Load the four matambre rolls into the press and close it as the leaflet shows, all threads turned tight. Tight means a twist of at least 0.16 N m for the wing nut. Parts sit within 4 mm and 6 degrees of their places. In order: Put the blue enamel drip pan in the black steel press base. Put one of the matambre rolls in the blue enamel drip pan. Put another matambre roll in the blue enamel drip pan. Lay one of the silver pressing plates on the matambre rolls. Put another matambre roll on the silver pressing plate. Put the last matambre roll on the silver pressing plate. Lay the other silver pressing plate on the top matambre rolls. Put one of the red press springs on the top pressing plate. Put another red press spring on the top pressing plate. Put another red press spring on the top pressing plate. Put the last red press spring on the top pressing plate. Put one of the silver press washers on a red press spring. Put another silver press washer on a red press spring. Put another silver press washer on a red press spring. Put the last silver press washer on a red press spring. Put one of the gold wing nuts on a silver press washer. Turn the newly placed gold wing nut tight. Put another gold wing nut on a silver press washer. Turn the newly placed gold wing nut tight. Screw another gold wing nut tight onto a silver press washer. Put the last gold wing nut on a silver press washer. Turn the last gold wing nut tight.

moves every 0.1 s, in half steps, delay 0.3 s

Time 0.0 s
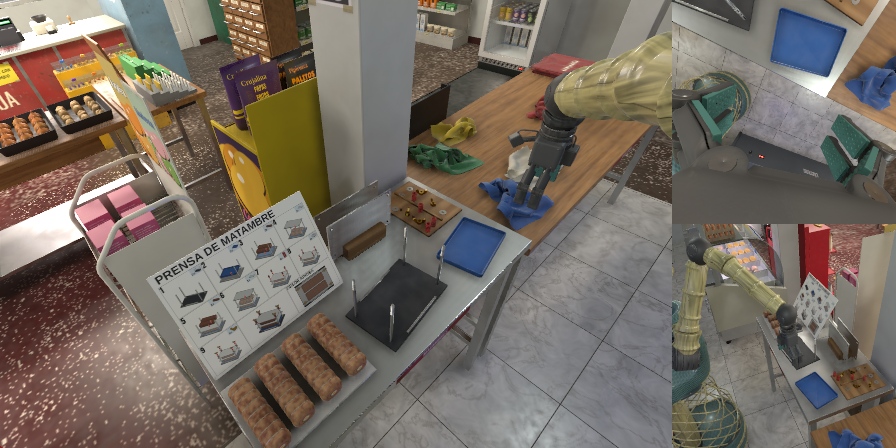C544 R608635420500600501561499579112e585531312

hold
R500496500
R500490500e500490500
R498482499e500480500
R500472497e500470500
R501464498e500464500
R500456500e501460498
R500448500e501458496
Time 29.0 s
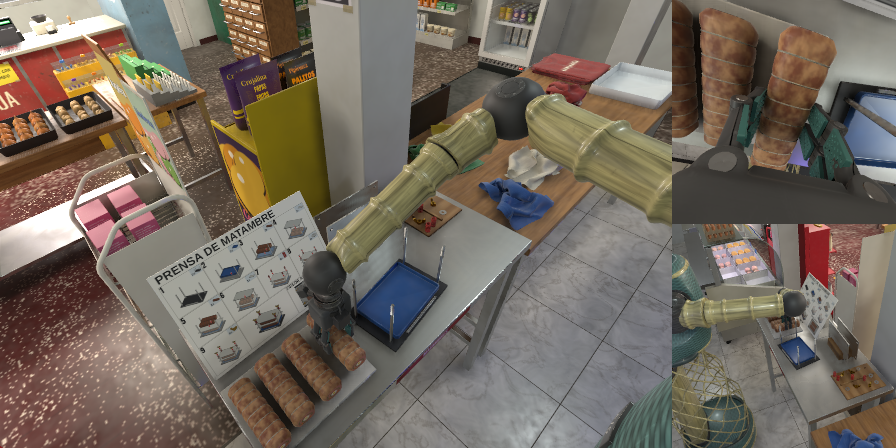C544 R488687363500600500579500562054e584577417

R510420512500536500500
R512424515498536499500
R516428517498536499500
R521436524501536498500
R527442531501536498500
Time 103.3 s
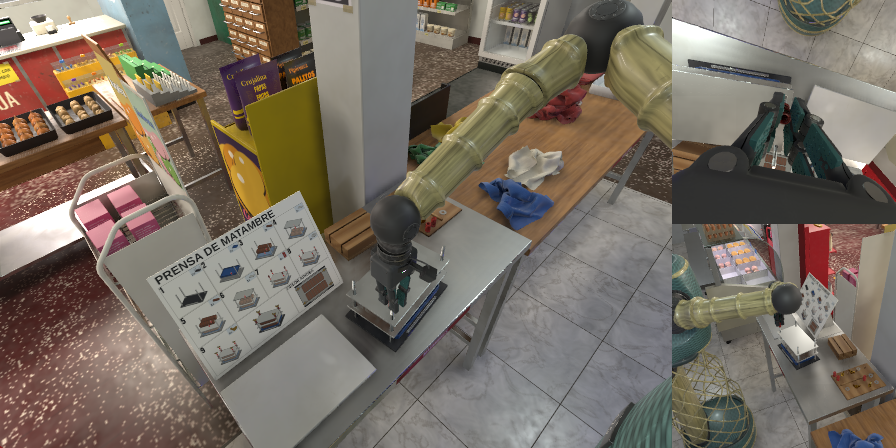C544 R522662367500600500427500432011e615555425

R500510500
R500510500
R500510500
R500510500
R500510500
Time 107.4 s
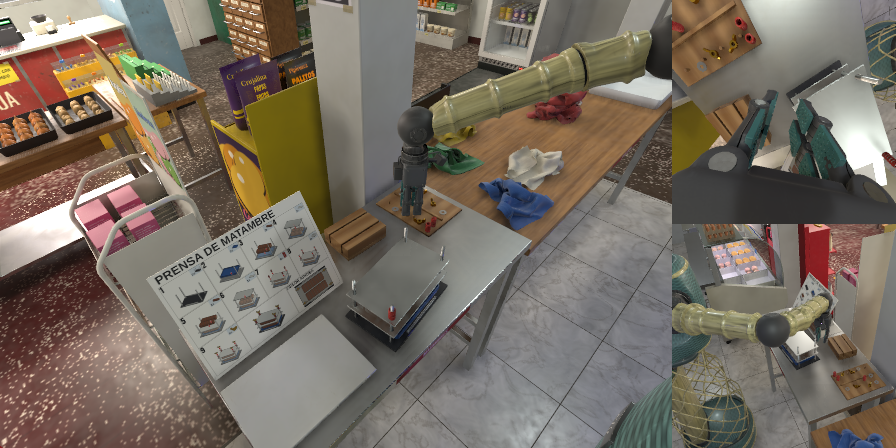C544 R542658445501600499507499400027e655563427

R524522602502466501500
R523524601502468501500
R524526599502470501500
R524530599502470501500
R524538598503472499500
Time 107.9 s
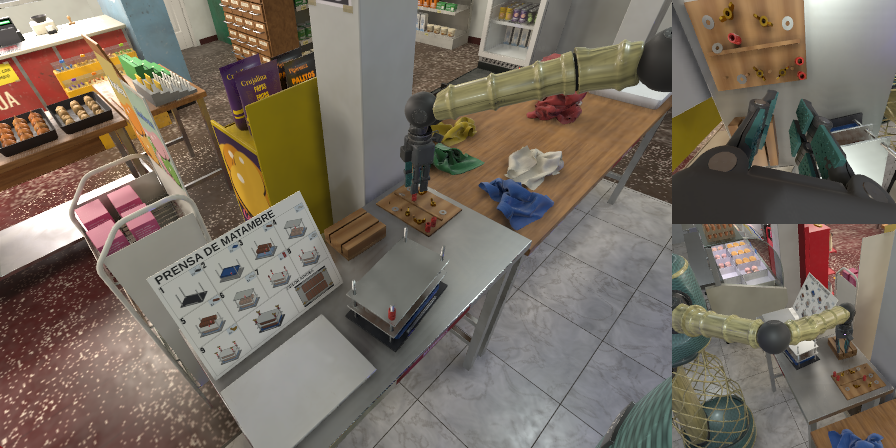C544 R549664474500600499538499407027e654570428

R520552589503474499500
R516566578504474502500
R511570557504478502500
R506562528503488499500
R499544506503494499500
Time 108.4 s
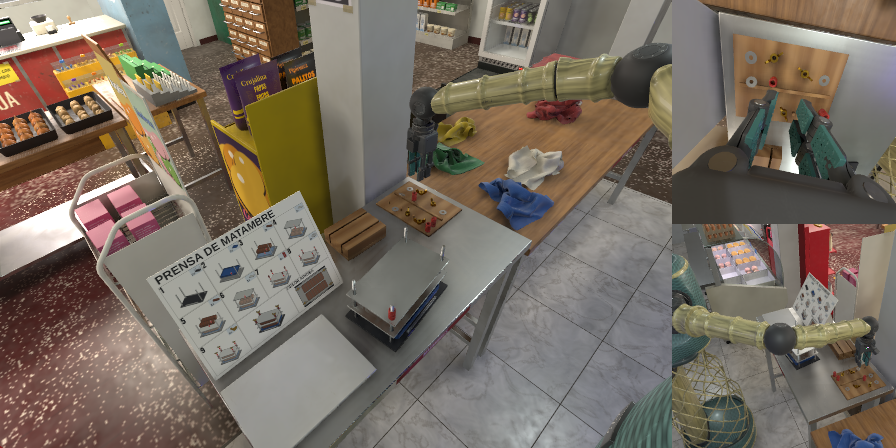C544 R556675500500600499561499421027e644580430

hold
R497500496
hold
hold
R491512491
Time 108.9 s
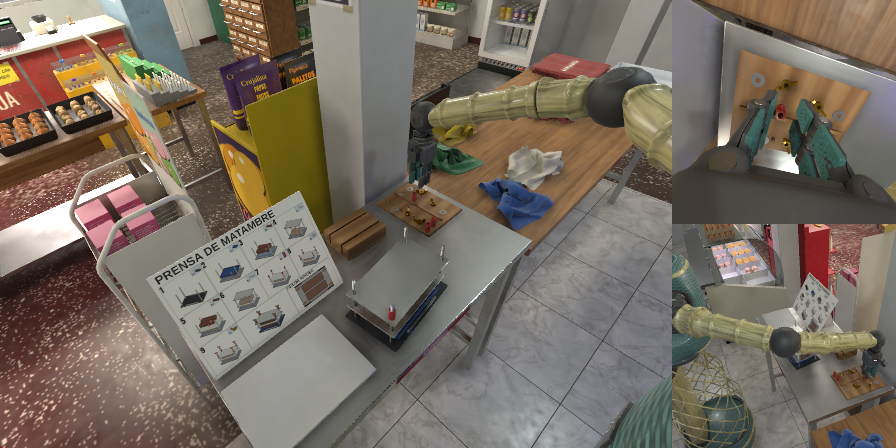C544 R557687507500600500568500427027e640586430

R486526484
R484536483
R486538484
R489536490
R496532495
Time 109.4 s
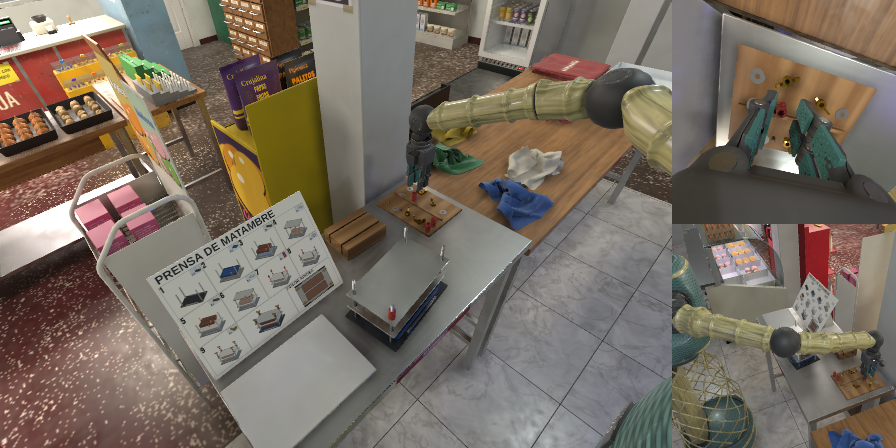C544 R556691504500600500568500427027e638588430

R499518497
hold
hold
R499498497500500500472
hold
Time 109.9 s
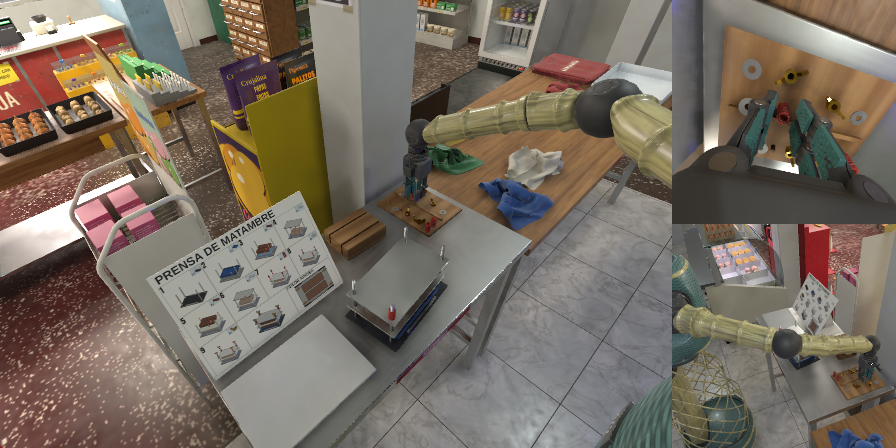C544 R554699503500600500568500427027e636592429

hold
hold
hold
hold
hold
